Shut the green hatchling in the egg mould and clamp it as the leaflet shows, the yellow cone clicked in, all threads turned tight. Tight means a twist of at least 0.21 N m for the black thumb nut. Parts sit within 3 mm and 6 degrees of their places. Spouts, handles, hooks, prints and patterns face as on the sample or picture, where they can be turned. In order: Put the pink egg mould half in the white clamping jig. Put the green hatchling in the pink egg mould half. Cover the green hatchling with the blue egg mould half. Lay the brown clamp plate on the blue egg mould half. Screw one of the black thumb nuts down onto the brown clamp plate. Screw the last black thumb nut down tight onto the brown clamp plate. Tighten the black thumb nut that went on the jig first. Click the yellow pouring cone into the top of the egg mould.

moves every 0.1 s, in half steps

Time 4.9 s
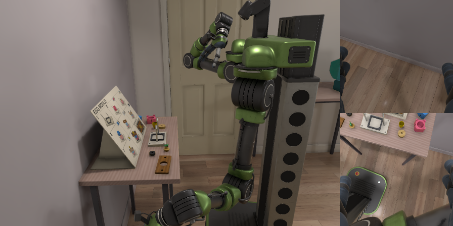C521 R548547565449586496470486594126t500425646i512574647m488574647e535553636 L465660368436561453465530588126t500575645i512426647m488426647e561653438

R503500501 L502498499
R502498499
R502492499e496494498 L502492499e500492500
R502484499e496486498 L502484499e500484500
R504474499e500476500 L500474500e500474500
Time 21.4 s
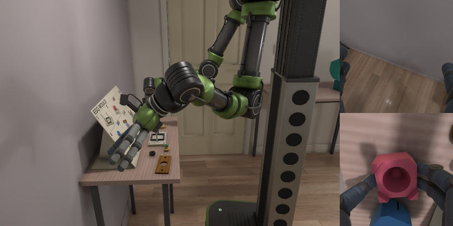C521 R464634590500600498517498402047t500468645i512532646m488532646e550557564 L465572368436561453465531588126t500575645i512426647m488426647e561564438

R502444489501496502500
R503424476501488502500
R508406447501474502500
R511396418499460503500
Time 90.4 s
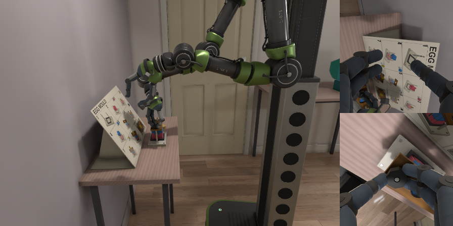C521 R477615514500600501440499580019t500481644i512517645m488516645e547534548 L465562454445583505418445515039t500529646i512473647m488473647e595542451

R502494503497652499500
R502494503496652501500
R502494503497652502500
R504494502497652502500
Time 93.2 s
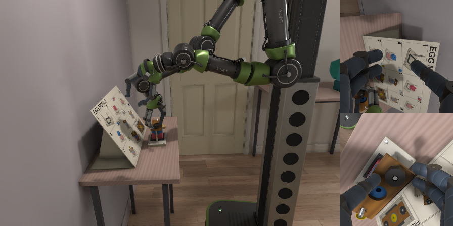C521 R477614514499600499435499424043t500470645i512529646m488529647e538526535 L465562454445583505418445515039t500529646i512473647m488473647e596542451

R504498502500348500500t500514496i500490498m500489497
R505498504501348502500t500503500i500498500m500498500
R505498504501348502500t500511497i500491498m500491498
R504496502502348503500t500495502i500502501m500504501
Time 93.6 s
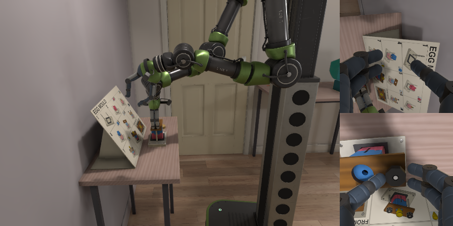C521 R477614514500600498512498401028t500477644i512523645m488522645e551534538 L465562455445583505418445515039t500529646i512473647m488473647e595542451

R504496502502356503500m500504501
R503496501502396503500t500493503
R502498503501440502500t500498501
hold
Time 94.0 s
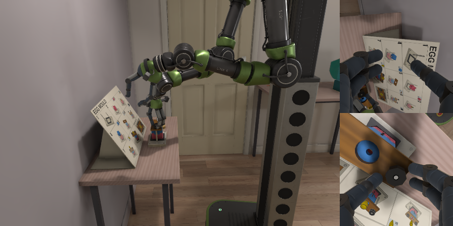C521 R477614514500600500570500428037t500471646i512525646m488525646e562539544 L465562455445583505418445515039t500529646i512473647m488473647e595542451

Rt500502499
hold
hold
R503500501500502500500t500505500i500496500m500496500
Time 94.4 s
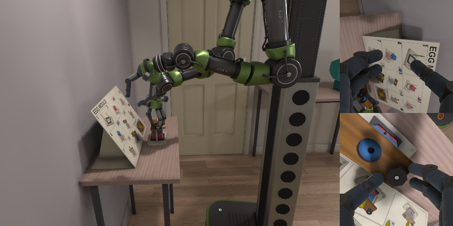C521 R477614514500600500572500430035t500473645i512525646m488526646e563539544 L465562455445583505418445515039t500529646i512473647m488473647e595542451

R503502501
R503502501500504500500t500505500i500496500m500496500
R503502501500512500500t500505500i500496500m500496500
R503500501500550500500t500501500i500496500m500496500
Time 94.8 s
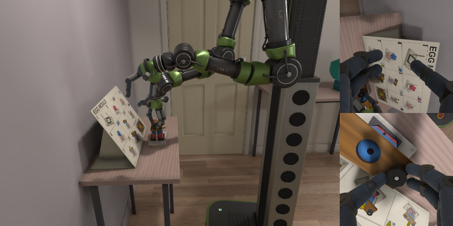C521 R477615514500600500570500429026t500478646i512521646m488521646e562539544 L465562455445583505418445515039t500529646i512473647m488473647e595542451

R502500499500592500500i500499500m500499500
R502500499500626500500t500512496i500493498m500493498
R502498499502642499500t500523489i500485494m500485494
R503498501502648499500t500530485i500480492m500481492
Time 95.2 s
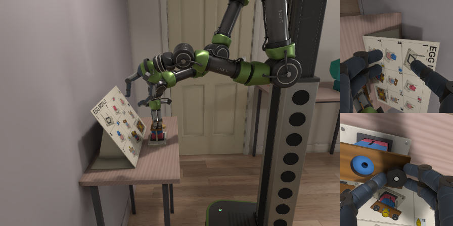C521 R477615514500600499520499402021t500480645i512518646m488517645e553534539 L465562455445583504418445515039t500529646i512473647m488473647e595542451

R503496501502650499500t500527487m500484493
R502494499502650499500t500527487i500480492m500483493
R502494499501652497500
R502494499501652497500i500479492
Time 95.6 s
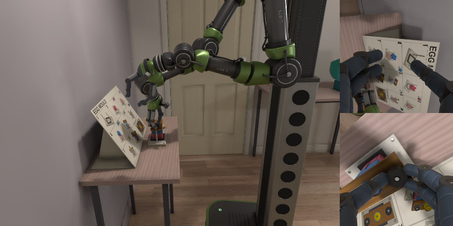C521 R477615514499600500441499419019t500481644i512518646m488516645e539526535 L465562455445583504418445515039t500529646i512473647m488473647e596542451

R500494500499652498500
R500494500499650498500
R500494500499650498500
R500494500497650499500
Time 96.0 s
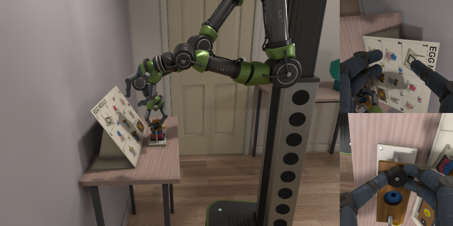C521 R477615514499600501401499489019t500481644i512518646m488516645e535524539 L465562455445583505418445515039t500529646i512473647m488473647e596542451

R500494500497652499500
R500494500497652499500
R498494501497652499500
R498494501497652499500
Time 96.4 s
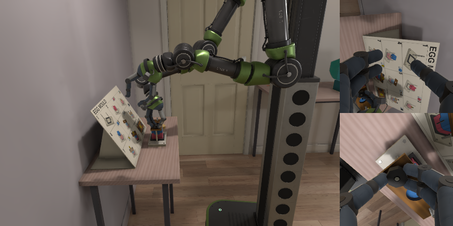C521 R477615514500600501425499566019t500481644i512518646m488516645e543531547 L465562454445583505418445515039t500529646i512473647m488473647e596542451

R499494503498652501500
R501494502497652502500
R501494502497654502500
R501494502497654502500t500526488i500480492m500484494
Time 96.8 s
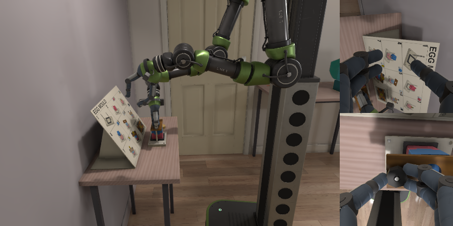C521 R477615514501600501498499600019t500481644i512518646m488516645e558539552 L465562454445583505418445515039t500529646i512473647m488473647e595542451

R502494503498652504500
R502494503498642504500
R502494503498632504500
R502492503498606504500t500514495i500490496m500492497
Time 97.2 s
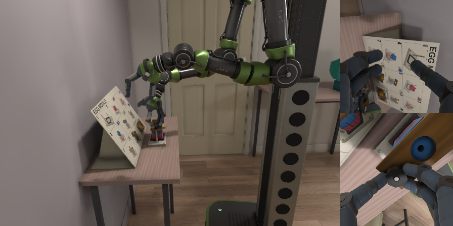C521 R477615514502600500571498571019t500480645i512517646m488516645e569542553 L465562454445583505418445515039t500529646i512473647m488473647e595542451

R501490502499568506500t500501500i500501500m500501500
R502490503501514504500t500499500i500502500m500502500
R502492503501458504500t500498499i500503500m500503500
R501494502499422503500t500498499i500503500m500503500
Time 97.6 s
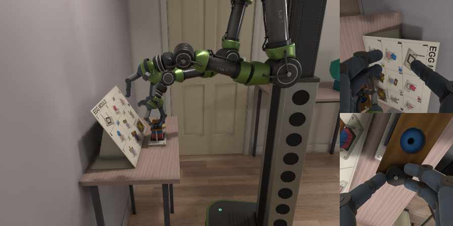C521 R477614514501600500584499555025t500477645i512519646m488518645e572542553 L465562455445583505418445515039t500529646i512473647m488473647e595542451

R500498500499430503500t500498499i500504500m500504500
Rt500499500i500497500m500498501
R500500500t500503500i500497500m500499501
Rt500513497i500490498m500491498
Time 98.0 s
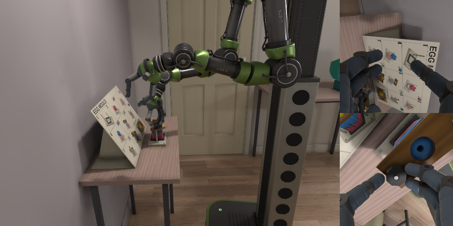C521 R477614514500600500563500577027t500475645i512520646m488519646e570542553 L465562455445583505418445515039t500529646i512473647m488473647e595542451

R503502501500502500500t500523491i500484494m500484494
R503500501500510500500t500523489i500483493m500481492
R503500501500540500500t500517493i500488495m500486494
R504500502500572500500t500520492i500485494m500483493
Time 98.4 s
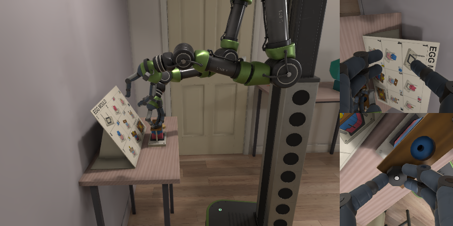C521 R477615514500600500568500574019t500481643i512516645m488517646e570542553 L465562455445583505418445515039t500529646i512473647m488473647e595542451

R503500501500570500500t500522490i500482493m500480492
R503500501498548501500t500524488i500482492m500480491
hold
Rm500480491
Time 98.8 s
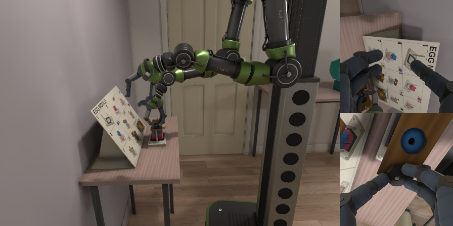C521 R477615514500600499587501550018t500481643i512516645m488517645e572543553 L465562455445583505418445515039t500529646i512473647m488473647e595542451

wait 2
Rt500514494i500489495m500487495
Rt500502499i500498499m500498499
Rt500499500i500501500m500501500
Rt500498500i500502500m500502500
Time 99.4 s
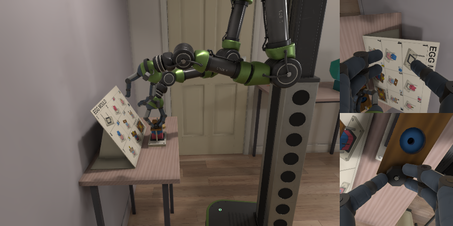C521 R477615514500600499587501549023t500479643i512517645m488519646e572543553 L465562455445583505418445515039t500529646i512473647m488473647e595542451

R501498502t500498500i500504500m500503500
Rt500498500m500503500
R501498502
hold
R503490501t500499501i500504501m500504501
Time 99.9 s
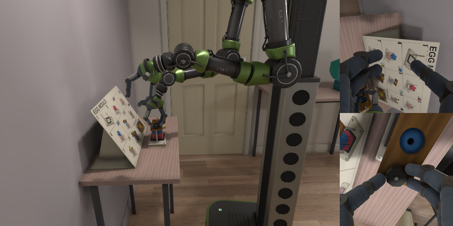C521 R477615514500600499587501549028t500476643i512521645m488522646e572543553 L465562455445583505418445515039t500529646i512473647m488473647e595542451

R503478501t500498501i500505501
R501464504501498502500t500496502i500506502m500506501
R499454513502496506500t500496501i500505501
R491446533504492517500
